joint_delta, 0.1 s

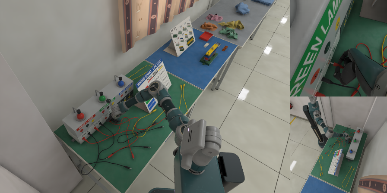R joints 85 69 -122 82 -109 46 -15, 536 -483 32, 62 22 -75, -46 -68 -58, 1, tips 19 35 107, 19 56 107, 7 45 63, -10 43 56, -22 41 51. Torso joints 748. Base. Camera 271 285 1249, 0 -65 -76, -100 -6 5

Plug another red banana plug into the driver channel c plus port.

R498495502489507498492499t500505498i501495497m500500500r500499500l501500500 B500500500
